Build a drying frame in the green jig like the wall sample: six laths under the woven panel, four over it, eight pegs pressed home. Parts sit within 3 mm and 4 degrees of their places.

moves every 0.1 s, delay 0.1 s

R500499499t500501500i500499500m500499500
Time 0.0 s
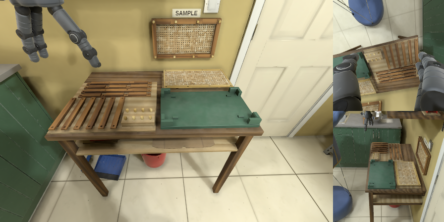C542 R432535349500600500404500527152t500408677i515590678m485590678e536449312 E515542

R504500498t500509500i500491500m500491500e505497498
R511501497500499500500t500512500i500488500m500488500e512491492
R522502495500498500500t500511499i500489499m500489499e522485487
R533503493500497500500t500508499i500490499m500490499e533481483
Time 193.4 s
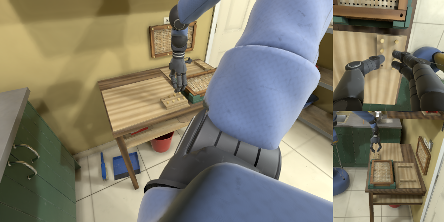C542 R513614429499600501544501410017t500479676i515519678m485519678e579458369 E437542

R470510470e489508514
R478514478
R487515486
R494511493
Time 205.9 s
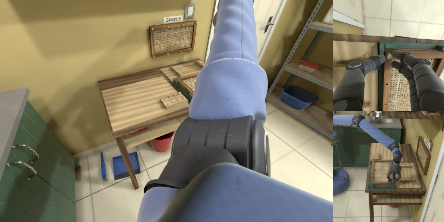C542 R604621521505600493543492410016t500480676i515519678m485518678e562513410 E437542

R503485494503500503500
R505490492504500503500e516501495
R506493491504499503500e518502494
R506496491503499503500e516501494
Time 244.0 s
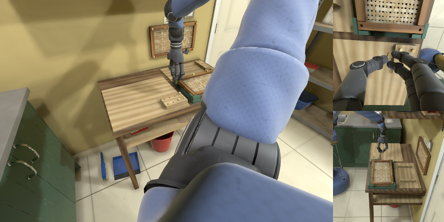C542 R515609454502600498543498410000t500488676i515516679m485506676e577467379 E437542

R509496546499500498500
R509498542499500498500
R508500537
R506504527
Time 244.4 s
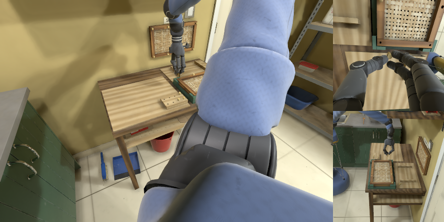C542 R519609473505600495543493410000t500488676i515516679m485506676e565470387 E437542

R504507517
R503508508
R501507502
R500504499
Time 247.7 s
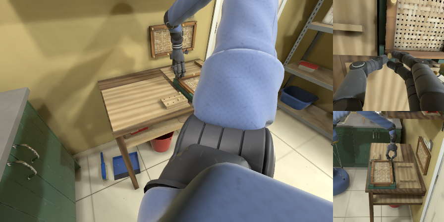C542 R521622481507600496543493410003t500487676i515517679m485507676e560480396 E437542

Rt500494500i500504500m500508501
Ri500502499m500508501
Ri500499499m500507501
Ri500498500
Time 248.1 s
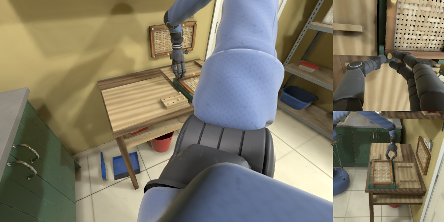C542 R521622481507600496543493410014t500481676i515521678m485515677e560480396 E437542

Rm500503501
Rt500499501
hold
R500494498
R500487498501500501500
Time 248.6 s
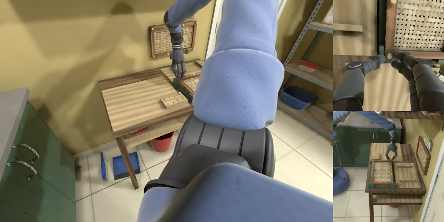C542 R521622481507600496543493410017t500479677i515519678m485519678e560480396 E437542

R503483495502500503500e508493493
R509486490504499505500e517487485
R512492487504499505500e520490485
R510500487502500504500e516498492
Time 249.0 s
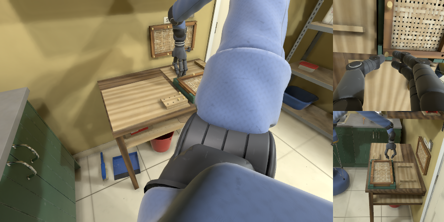C542 R523616478501600500544500410017t500479677i515519678m485519678e566473389 E437542

R506505492e509505500
R503507497
R501507499500500500500
R501509498t500499500
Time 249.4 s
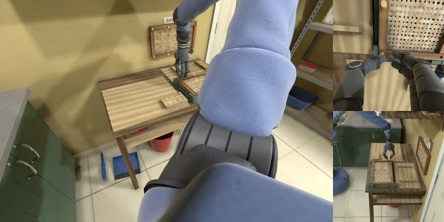C542 R525618477499600502544502410015t500481676i515519678m485519678e570474388 E437542

R502511498
R502512498t500497501
R502509498
Rt500497502
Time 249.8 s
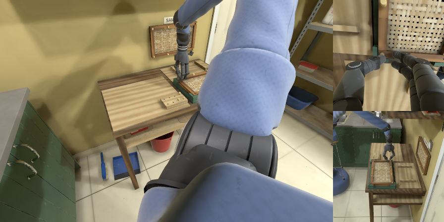C542 R525621477499600502544502410015t500481675i515519678m485519678e570475389 E437542

hold
Rt500496502
Rt500496502
hold
R502500497
R501494495t500495503
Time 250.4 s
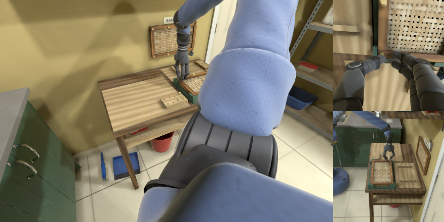C542 R525621477499600502544502410016t500480676i515519678m485519678e570475389 E437542

R499487488
R497480478t500499500
R496480466t500503499
R494486456t500503498
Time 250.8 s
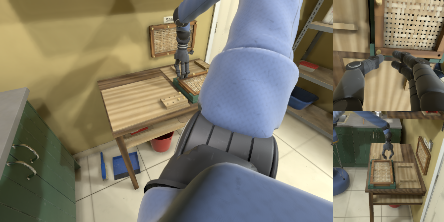C542 R524617471499600501544501410020t500476678i515519678m485519678e571471384 E437542

R493493450
R492497448
R492499447
R492500447
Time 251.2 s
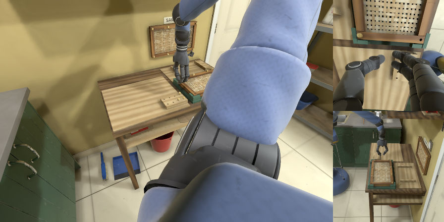C542 R520614448500600502544502410017t500479676i515519678m485519678e579463373 E437542

R493504451e509496490
R494509456e507500495
R495514467e505506503
R497516480e503509508
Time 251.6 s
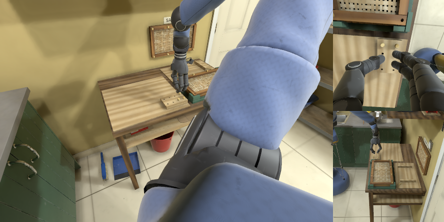C542 R518616431500600502544502410017t500479676i515519678m485519678e582461370 E437542

R499513490
R500507495
R501502497
hold
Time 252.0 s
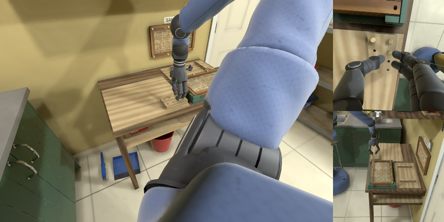C542 R517622425500600501544501410017t500479676i515519678m485519678e583463371 E437542

hold
R500498499
hold
hold
hold
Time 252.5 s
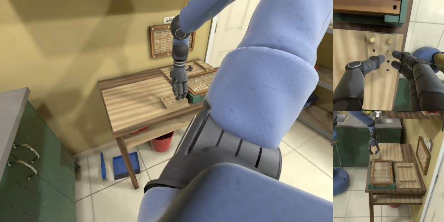C542 R517622425500600501544501410017t500479676i515519678m485519678e583464372 E437542

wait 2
R500502499
R500506499
R500510498
R500511498
R500509499
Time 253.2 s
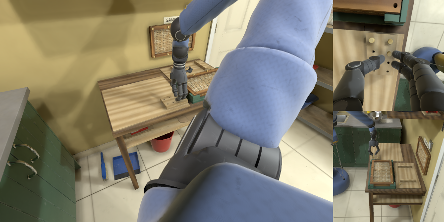C542 R517625425500600501544501410017t500479676i515519678m485519678e583465374 E437542

R500505499
hold
R500499498
hold
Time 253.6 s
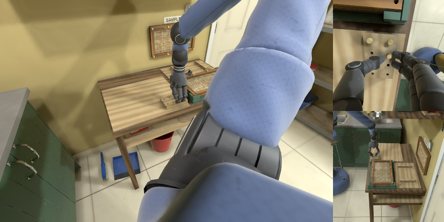C542 R517628425500600501544501410017t500479676i515519678m485519678e583467375 E437542

R500499499
Rt500504500i500496500m500496500
Ri500495500m500495500
Rt500504500i500495500m500495500
Rt500504500i500495500m500495500
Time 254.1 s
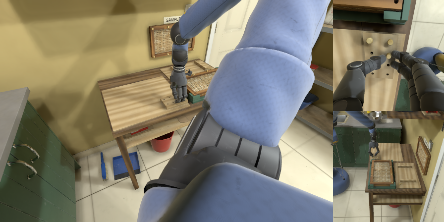C542 R517628425500600501544501410009t500483676i515515678m485515678e583468376 E437542

Rt500505500i500499500m500495500
Rt500499500m500495500
R500499499500501501500m500495500
Rt500503499i500496499m500499499
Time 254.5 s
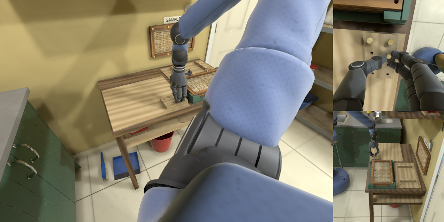C542 R517628425499600501543501410006t500483677i515515678m485509678e583468375 E437542

Rt500508497i500494498m500498498
Rt500510497i500492497m500497498
hold
Rt500506498i500491497
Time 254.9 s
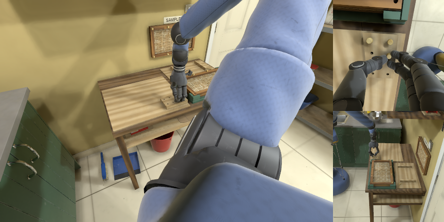C542 R516628425499600501543501410001t500487676i515515678m485506676e583468375 E437542

Ri500492497
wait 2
R501493499
R501486499
R501474498i500490497
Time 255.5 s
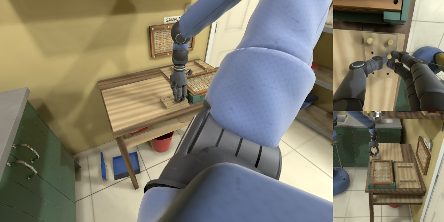C542 R517626425499600501543501410001t500487676i515515679m485505676e584466373 E437542

R502466499500500499500
R508465502
R516470507499500498500
R527478512498500497500
